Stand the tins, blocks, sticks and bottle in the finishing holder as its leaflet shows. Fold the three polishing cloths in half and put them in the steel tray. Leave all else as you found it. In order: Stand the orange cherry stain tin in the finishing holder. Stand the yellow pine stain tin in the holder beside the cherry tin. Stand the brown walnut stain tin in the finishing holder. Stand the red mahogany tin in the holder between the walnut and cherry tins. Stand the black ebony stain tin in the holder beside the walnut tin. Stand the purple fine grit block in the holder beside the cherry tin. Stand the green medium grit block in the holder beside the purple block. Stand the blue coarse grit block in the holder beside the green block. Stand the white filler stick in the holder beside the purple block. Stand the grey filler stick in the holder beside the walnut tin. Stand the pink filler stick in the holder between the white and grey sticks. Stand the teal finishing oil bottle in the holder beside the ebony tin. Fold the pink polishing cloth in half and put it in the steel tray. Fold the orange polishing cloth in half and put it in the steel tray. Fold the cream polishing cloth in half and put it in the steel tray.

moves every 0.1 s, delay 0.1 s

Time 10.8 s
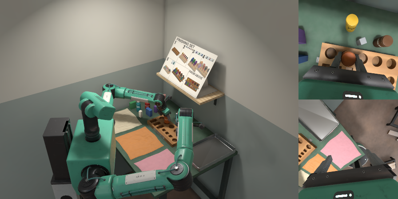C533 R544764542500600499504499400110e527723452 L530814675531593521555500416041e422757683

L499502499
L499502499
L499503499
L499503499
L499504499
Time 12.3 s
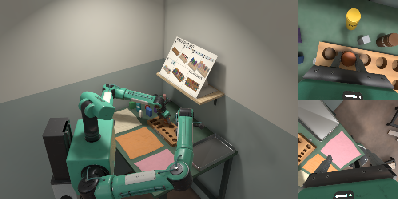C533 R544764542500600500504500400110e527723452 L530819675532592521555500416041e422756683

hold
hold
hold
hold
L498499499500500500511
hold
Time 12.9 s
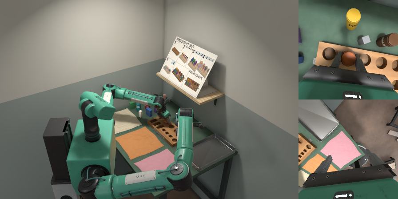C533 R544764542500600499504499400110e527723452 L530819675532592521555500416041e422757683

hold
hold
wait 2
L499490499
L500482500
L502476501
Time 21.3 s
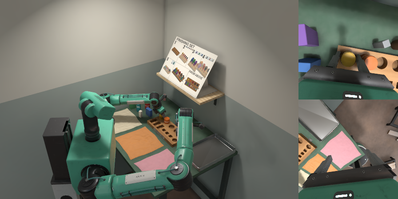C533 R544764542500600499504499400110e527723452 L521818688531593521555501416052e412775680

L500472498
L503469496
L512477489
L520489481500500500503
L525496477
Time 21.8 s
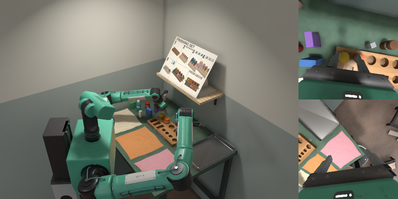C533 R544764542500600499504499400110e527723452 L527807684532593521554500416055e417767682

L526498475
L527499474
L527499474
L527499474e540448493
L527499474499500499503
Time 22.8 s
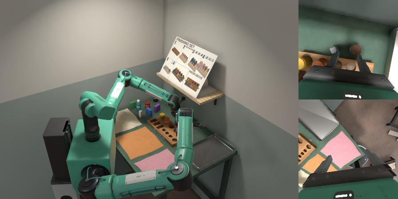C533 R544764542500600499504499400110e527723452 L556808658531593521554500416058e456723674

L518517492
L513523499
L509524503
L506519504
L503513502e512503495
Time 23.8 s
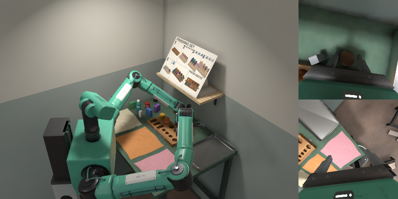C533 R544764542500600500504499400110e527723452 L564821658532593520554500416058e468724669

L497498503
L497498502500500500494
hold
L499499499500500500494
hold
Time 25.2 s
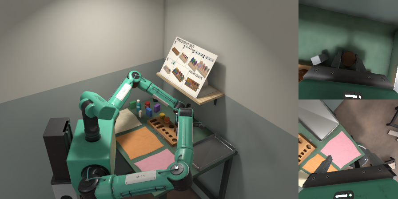C533 R544764542500600499504499400110e527723452 L564821659532593520554500416041e467724670

L495478496501500500500
L491476494
L486481490
L480490487
L476496484
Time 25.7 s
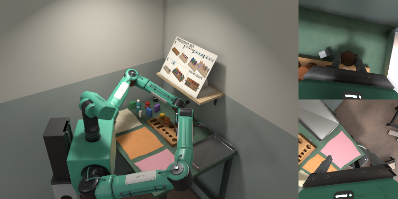C533 R544764542500600500504500400110e527723452 L560812657532593521554500416041e462721671

L474498483
L476499484
L479500486
L486502491
L492504495
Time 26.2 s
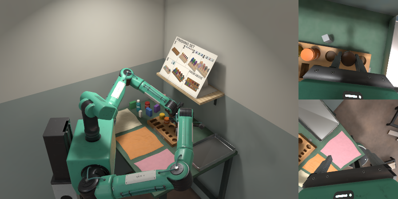C533 R544764542500600499504499400110e527723452 L548812649532593521554500416041e454722674

hold
hold
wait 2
L499499500
L498500500
L498501500
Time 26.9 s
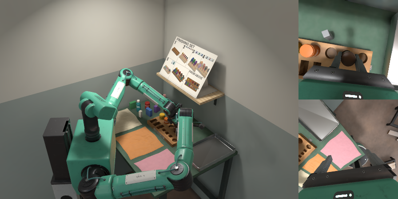C533 R544764542500600499504499400110e527723452 L547813648531593521554500416041e454722675

L499501499
L499502499
L499503499
L499504499
L499504499
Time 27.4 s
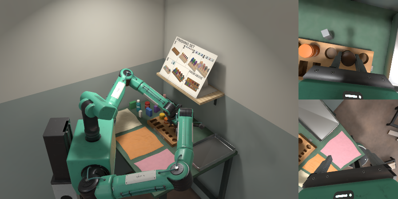C533 R544764542500600499504499400110e527723452 L546815648531593521554500416041e454723675

L499504499
L499504499
L499504499
L499504499
L498503500
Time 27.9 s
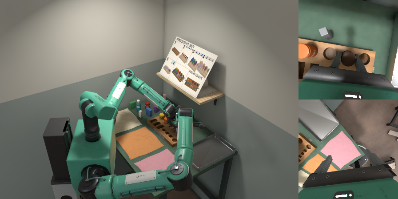C533 R544764542500600499504499400110e527723452 L547818648531593521554501416041e456724674

L498502500
L499501499
hold
L499499499
hold
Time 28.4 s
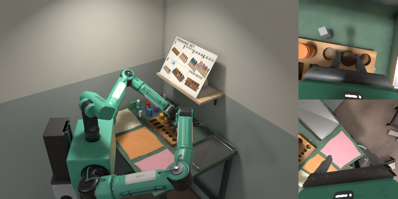C533 R544764542500600500504500400110e527723452 L546819648531593521554501416041e456724674

hold
hold
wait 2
L499499499500500500511
hold
hold
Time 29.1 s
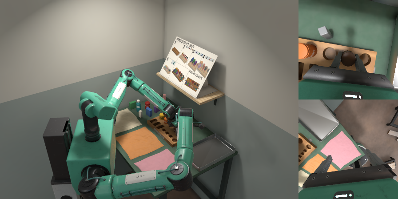C533 R544764542500600499504499400110e527723452 L546819648531593521554501416051e456724674

hold
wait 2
L499488499
L499477500
L497467502500499500500
L494465507
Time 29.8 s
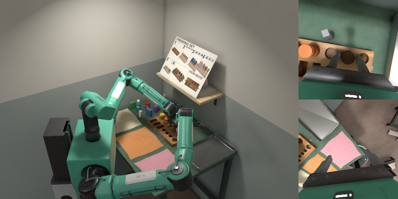C533 R544764542500600499504499400110e527723452 L546813649531593521554500416052e454723675

L486475518499499501500
L478490530498498503503
L474497537498497503500
L473498539498497503500
L473498538498497503500
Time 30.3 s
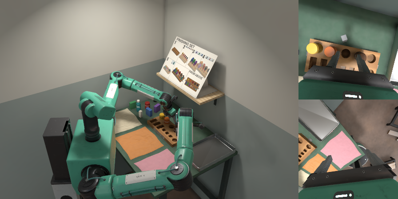C533 R544764542500600499504499400110e527723452 L537805662528594519557500418055e437731680

L473498538498497504503
L473498538499496504500e477571500
L473498538499496503500e482560495
L471498538498497503500e482542494
L471498538498497504500e486531494
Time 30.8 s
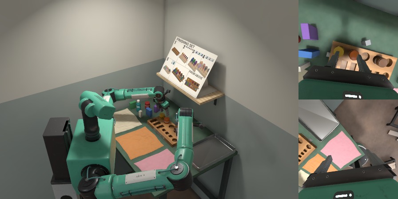C533 R544764542500600499504499400110e527723452 L524804682522596515561499421058e422766682

L472497539499497504500e490523494
L473497539499496504504e491515495
L472499539499496504500e491511496
L473499538499497503500e491508497
L473501538
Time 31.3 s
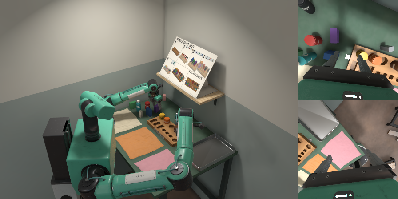C533 R544764542500600500504500400110e527723452 L509804702515598512565499424062e415780679

L473502538
L473504538
L474504537
L476504534
L479504530
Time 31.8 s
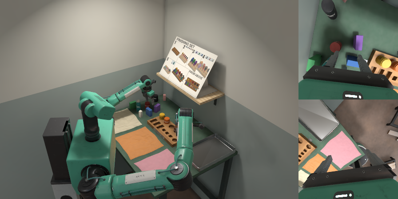C533 R544764542500600500504500400110e527723452 L496807722514598511566499425062e411785676

L484503523
L488501515
L493499507
hold
hold
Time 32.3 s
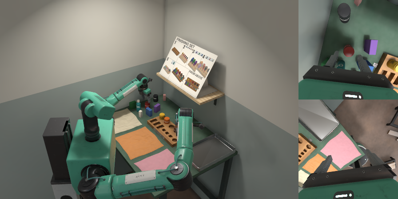C533 R544764542500600499504499400110e527723452 L490808731514598512566500425062e409786676

hold
L499499499
L499500499
L500504499
L501508500500500501500e499496501
L502513501
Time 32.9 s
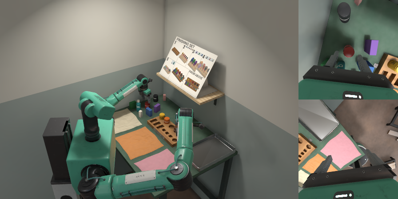C533 R544764542500600499504499400110e527723452 L490811731513598512566500425062e409786676

L502517501
L502520500
L502520500
L501514500
L500508500
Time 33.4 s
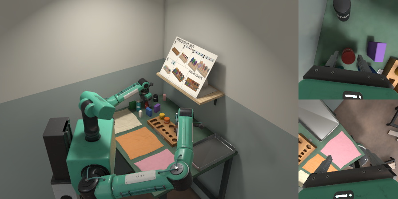C533 R544764542500600499504499400110e527723452 L491820732513599512566501425062e409787675

hold
hold
hold
L499499499500500500494
hold
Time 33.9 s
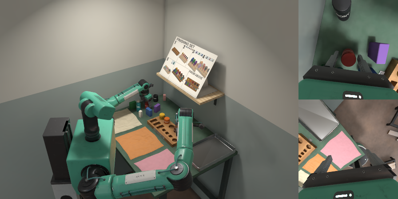C533 R544764542500600499504499400110e527723452 L491822732513598512566500425061e409788675

L500499499500500500494
hold
L499498499500500500494
hold
L499498499500500500494
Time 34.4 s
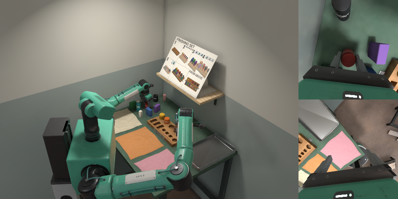C533 R544764542500600499504499400110e527723452 L492822732513599512566500425044e409788675

hold
L499498499500500500494
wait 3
L499489498
L499478497
L499466497500500499500
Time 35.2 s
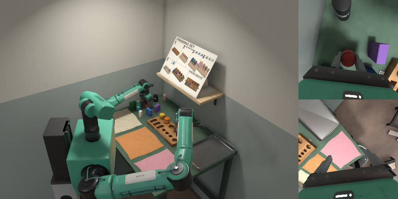C533 R544764542500600499504499400110e527723452 L492819732512599511566500425041e409787676

L499460496
L502463491
L507471485500501500500e504487505
L513483476500502500500
L519492468500502500500
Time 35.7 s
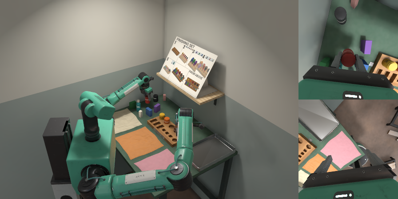C533 R544764542500600499504499400110e527723452 L493803729513598511566500425041e411782677

L522497464500502500500
L522498463500502500500
L522499463500502499500
L522499463499502499500
L522498463499503499500e509484505
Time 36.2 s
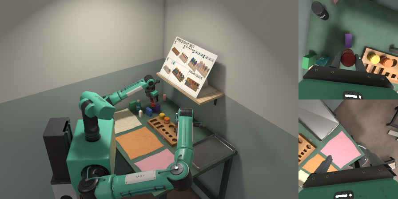C533 R544764542500600499504499400110e527723452 L505802711513598512563501422041e414780679

L522498463
L523498463500502500500
L523498463500502500500
L523498463500503499500
L523498463499503499500
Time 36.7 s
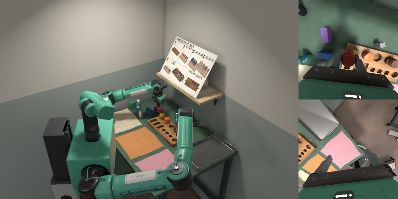C533 R544764542500600499504499400110e527723452 L517802692514598511560501420041e419770681

L522498463
L522497464500502500500
L522498464500502499500e528435496
L522498463499502499500e531446492
L520502465499502499500
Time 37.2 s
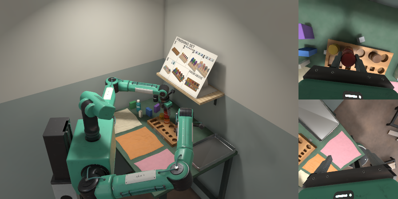C533 R544764542500600499504499400110e527723452 L530802673514598511557501418041e430741683

L518506471500502500500
L511517481
L504525491499501499500
L500524498
L499516500
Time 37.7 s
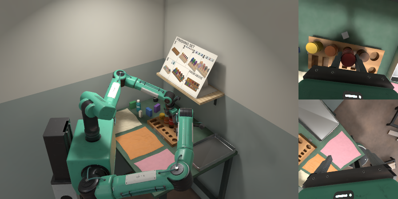C533 R544764542500600500504500400110e527723452 L538809661514598510555500416041e443727679

L499507500
hold
L499498499
hold
hold
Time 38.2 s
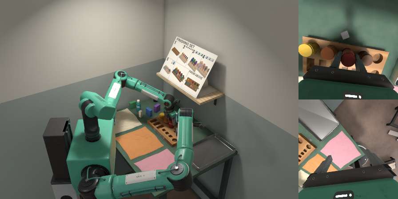C533 R544764542500600499504499400110e527723452 L538814661515598509555499416041e444728679

L498499500
hold
L498499500
L498500499
L498501499
L499503499
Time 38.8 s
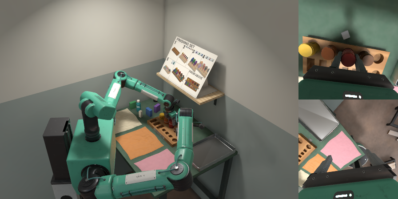C533 R544764542500600499504499400110e527723452 L537815661515598509555499416041e444729679

L499504499
L499504499
L499503499
L499504499
L499504499
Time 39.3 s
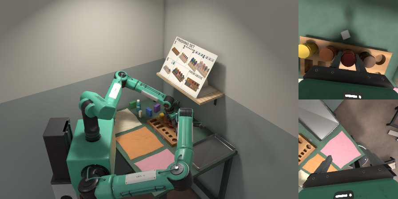C533 R544764542500600499504499400110e527723452 L537818661515598509555499416041e445729679

L499504499
L499503499
L498502499
L498501499
hold
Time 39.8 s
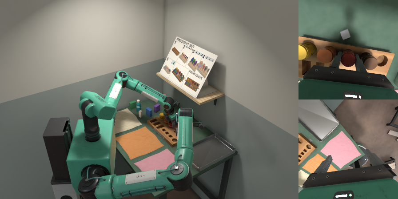C533 R544764542500600500504499400110e527723452 L537820661515598509555499416041e445729679

hold
L499499499500500500500
hold
hold
hold
L499498499
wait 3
L499498499500500500510
L499499499500500500508
hold
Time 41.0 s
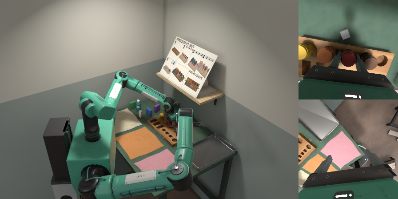C533 R544764542500600499504499400110e527723452 L537819661515598509555499416051e446729679

hold
hold
hold
L498489499
L498479500
L498470502
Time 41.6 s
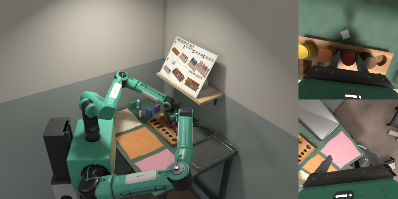C533 R544764542500600499504499400110e527723452 L537817661515598509555499416049e445729679

L496468506501498500500
L490476519502495499500
L483490531503492498503
L479498539503490497500
L479499540504489497500
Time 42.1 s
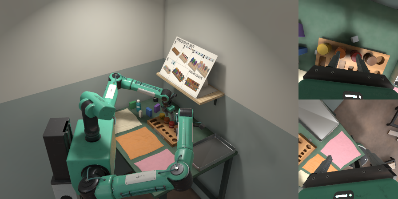C533 R544764542500600500504500400110e527723452 L531807673517598514563500422052e431739682

L480500539504489497500
L480499539504490497504e480567498
L479500539504490498500e484555494
L477500540505489498500e485539493
L478499540505489497500
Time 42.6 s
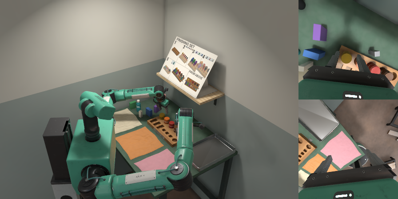C533 R544764542500600500504500400110e527723452 L522807692518596522575501434056e421768682

L479499541504489497503
L480499541504489498500
L483499542504489498500
L486500541504489498500
L488500541503489499500
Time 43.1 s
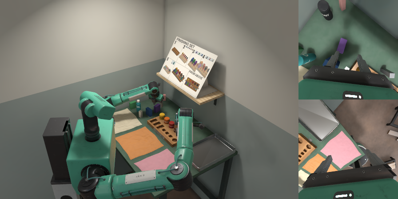C533 R544764542500600500504500400110e527723452 L512807716517593532587501452059e415781678

L491500542502489499500e504489504
L494500542502490499500e507483506
L496500542502490500500
L497500542502489500500
L498500542502489499500
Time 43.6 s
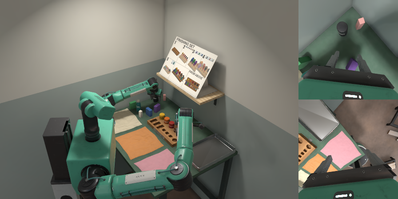C533 R544764542500600500504500400110e527723452 L509809736511592537595501468059e418776680

L498502540502490499500
L498504534501492500500e516446506
L497505527501494500500e519428505
L496506523501495499500
L499515518501497499500
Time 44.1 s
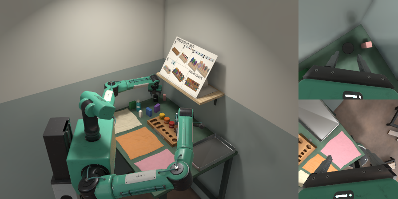C533 R544764542500600499504499400110e527723452 L508812756505591540598502483059e426752683

L501522514
L501522509
L500515505
L499506501
hold
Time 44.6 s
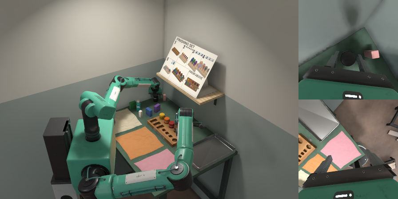C533 R544764542500600499504499400110e527723452 L509822762505591541599501485059e438740682

hold
hold
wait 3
L497497498
hold
hold
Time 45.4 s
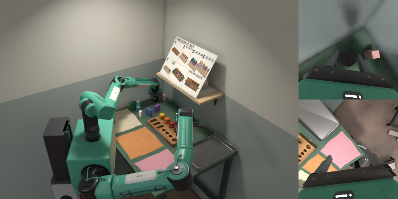C533 R544764542500600499504499400110e527723452 L509822762505591541599501485059e438740682

hold
L499498498500500500494
hold
L498498498500500500494
L498498498500500500494
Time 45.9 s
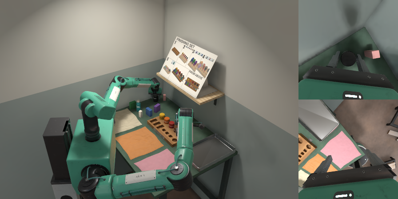C533 R544764542500600499504499400110e527723452 L509822762505591541599501485050e439740682

L498498498500500500494
L498497498500500500494
L498498498500500500494
hold
hold
L499498498500500500494
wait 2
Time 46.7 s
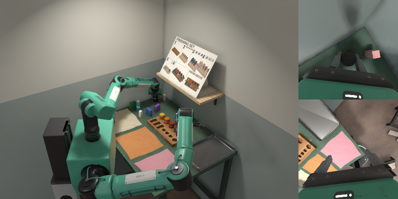C533 R544764542500600499504499400110e527723452 L509822762505591540599501485041e439740682

hold
L497488495
L497477492
L496465488e474514503
L495459483e470530504
L494464477500503500500e471547502
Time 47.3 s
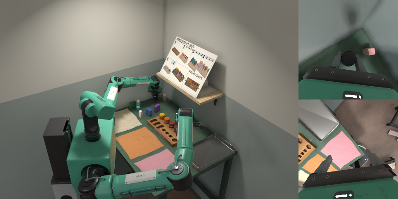C533 R544764542500600500504500400110e527723452 L508812758505591540599501484041e428748683

L496474470500507500500e479553499
L498486462501510500500e481551495
L499494456501513500500
L498497453500514500500
L499498452499515500500
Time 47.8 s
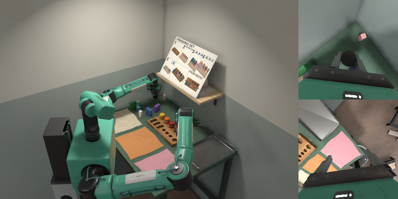C533 R544764542500600499504499400110e527723452 L508803743512591539596500471041e419770681

L501498453500515500500
L503499452500515500500e489514495
L506499453499514500500
L509499454499512500500
L513499455499510500500
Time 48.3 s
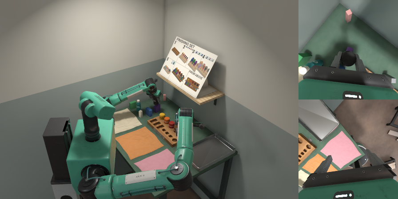C533 R544764542500600499504499400110e527723452 L510802718522591535585500447041e413782678

L516499456500507500500
L518498458500506500500
L520499458499506500500e511480507
L521499459499506500500e514474508
L522498458500506500500e515467509
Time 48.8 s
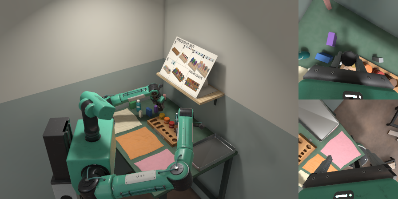C533 R544764542500600499504499400110e527723452 L521802694526591531576500435041e417775680

L522498459500506499500e516458509
L523498458499506499500
L522498458499506500500
L522498459499506500500
L521498459499506500500e536425491
